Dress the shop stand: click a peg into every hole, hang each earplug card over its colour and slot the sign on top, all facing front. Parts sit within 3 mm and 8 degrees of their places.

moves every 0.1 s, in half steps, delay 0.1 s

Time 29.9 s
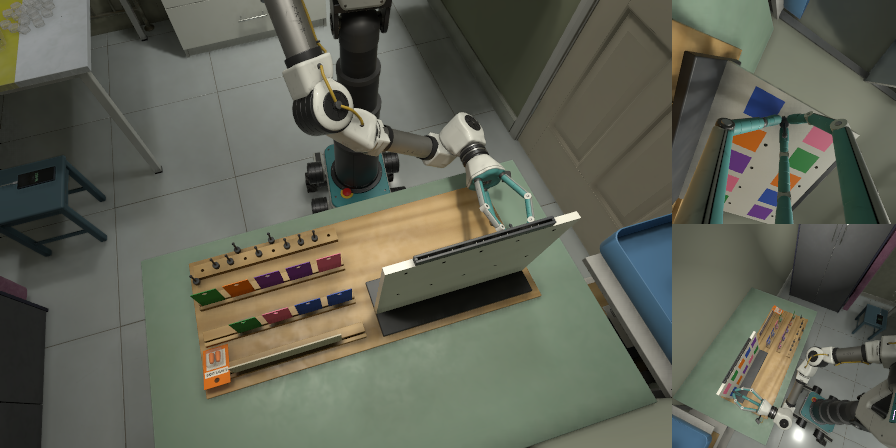C563 R589688335524496403499400504010t500489699i510506699m490506699e492652393

R503498492
hold
hold
hold
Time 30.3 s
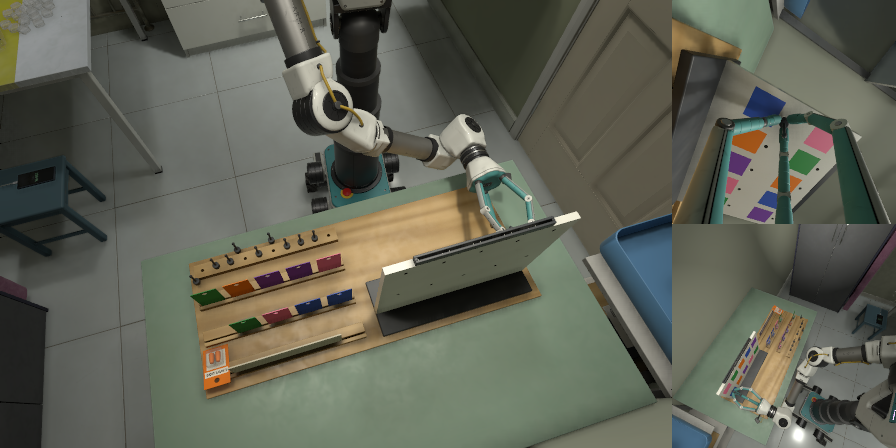C563 R590688335524496403499400504010t500489699i510506699m490506699e492652393

R501496504
R498496511
R496498519
R495498521
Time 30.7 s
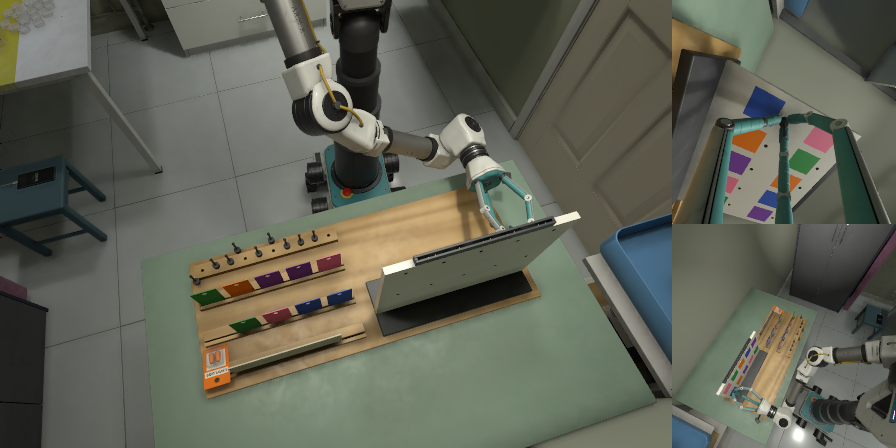C563 R589688336524496403499400504010t500489699i510506699m490506699e492652393

R498498518
R500498511
hold
hold
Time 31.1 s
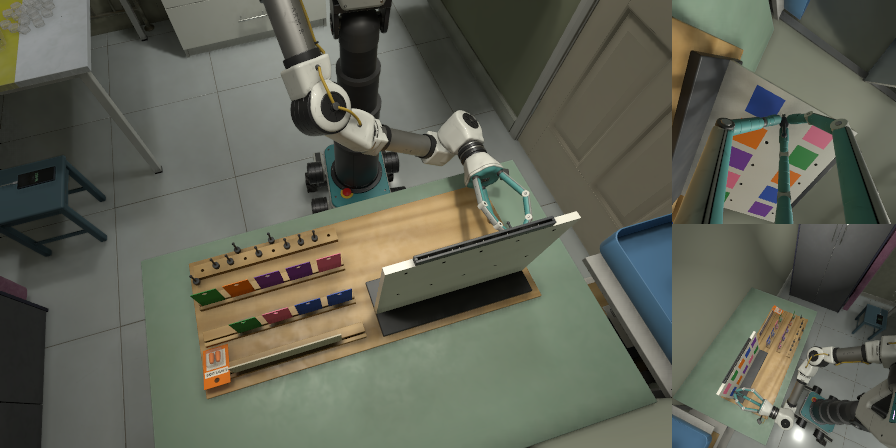C563 R589688338524496403499400504010t500489699i510506699m490506699e491653394

hold
R501498502
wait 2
R502498499502502499500
R504498499503502501500
R505498496505504502500
R506498493
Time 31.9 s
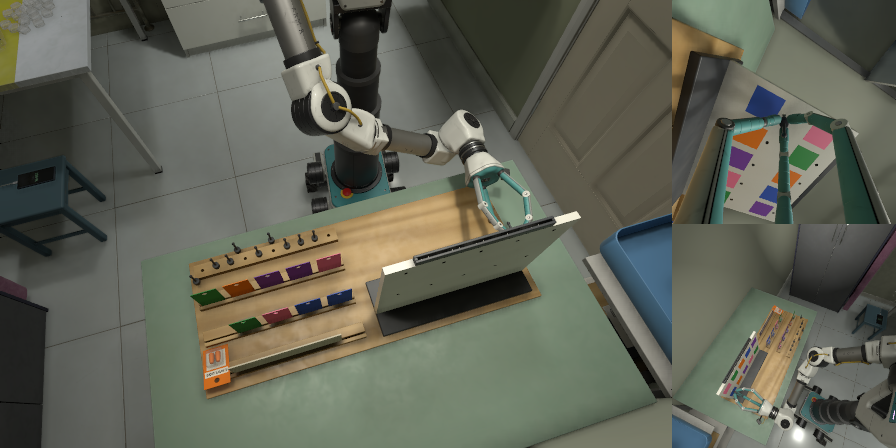C563 R589688337523497403499400503010t500489699i510506699m490506699e491653394

R505498492
R505498492
R503498490
R503498492
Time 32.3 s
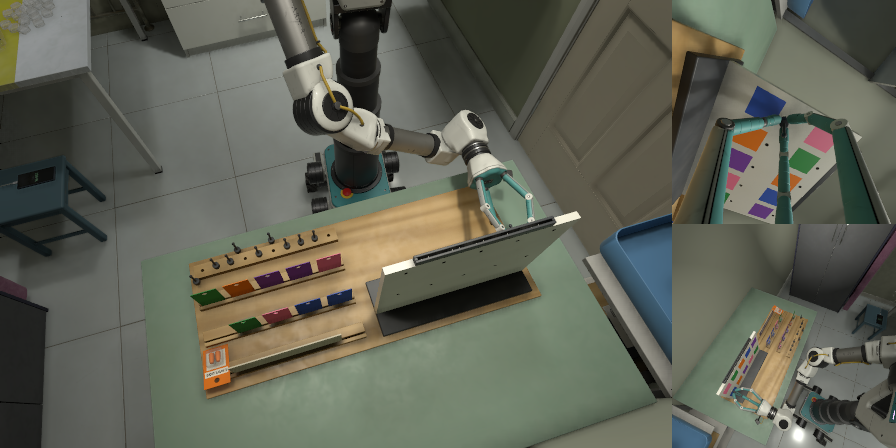C563 R590688335522498403500400502010t500489699i510506699m490506699e492653394

R503498492
R504500494
hold
hold
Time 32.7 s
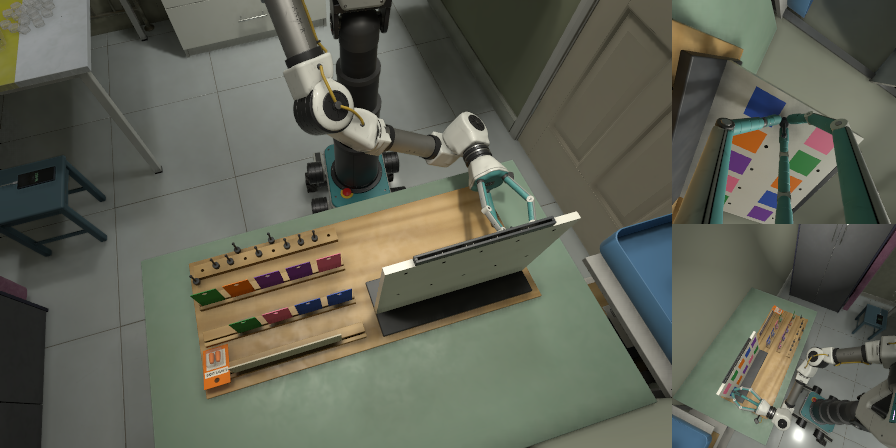C563 R590688334522498403500400502010t500489699i510506699m490506699e492653394

hold
R500498496500496500500
R500498489502494499500
R501498485500494500500
R503498486500496500500
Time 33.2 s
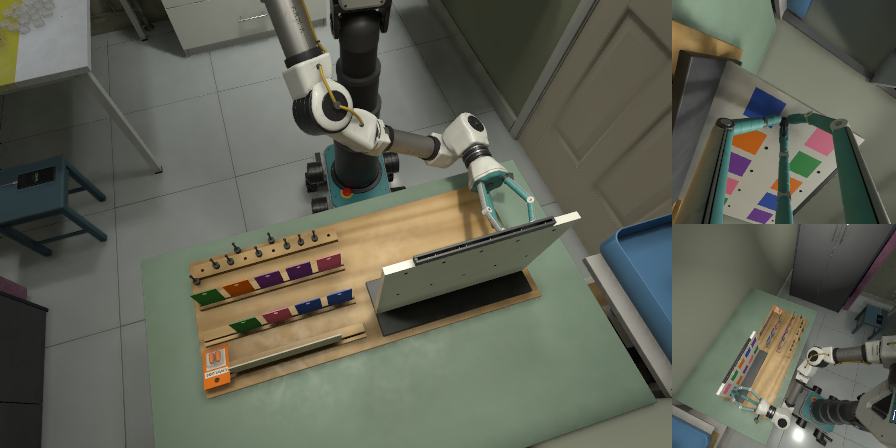C563 R590688333524499403500400501010t500489699i510506698m490506699e491652393

R504498488i487493495m515491493
hold
R502498495
R500498500
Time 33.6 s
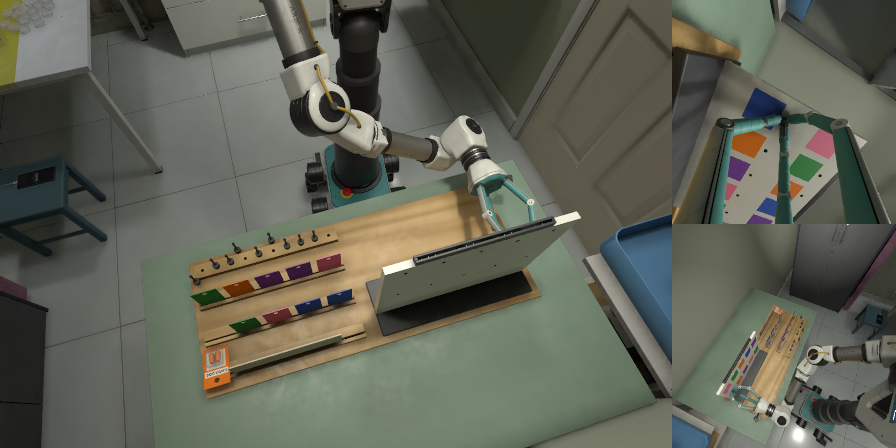C563 R590688332526499403500400501010t500489699i510506698m490506699e491652392

R501498504
R500498506
hold
hold
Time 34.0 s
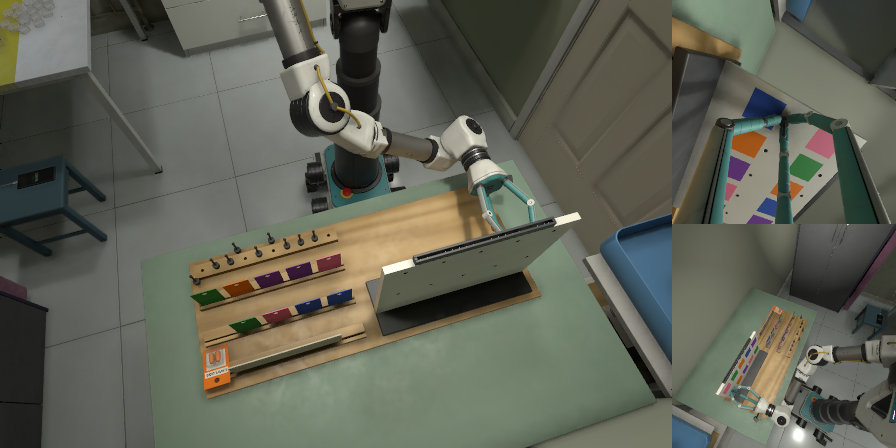C563 R590688332526499403500400501010t500489699i510506699m490506699e491652392

Rt500507498i490495497m511493496
Rt500502500i497498499m504498499
R500498504t500499500i501500500m499500500
Rt500499500i501501500m499501500
Rt500498499i501501499m499501499
Rt500498499i502501499m498501499
Rt500497500i503501500m497501500
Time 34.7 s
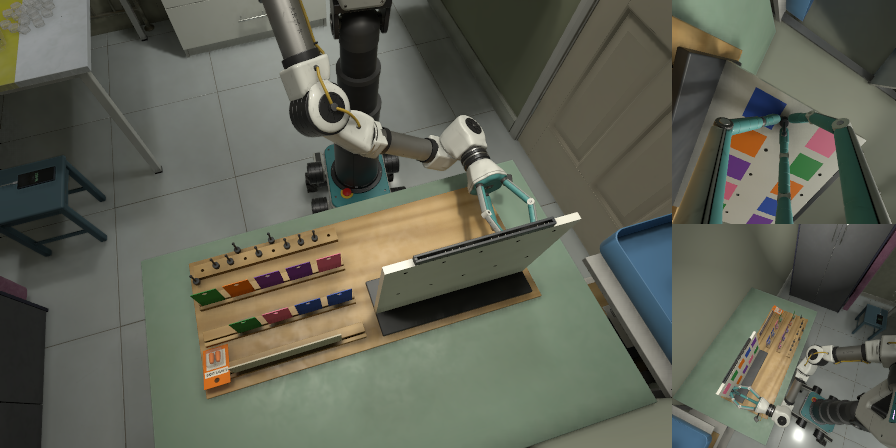C563 R590688332526499403500400501015t500486699i513507698m488507699e490652392

Rt500497500m497502500
Rt500497501m497501501
Ri501501501
hold
Rm500501500
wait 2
R498498511e500496496
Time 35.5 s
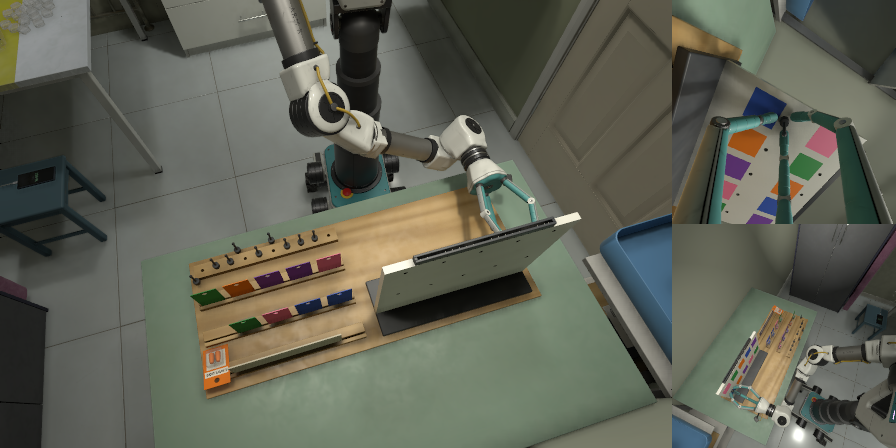C563 R590688332526499403500400501023t500482699i516509700m485509700e490652392

R495498526
R491498544
R486498559503500501500
R481496563508500503500
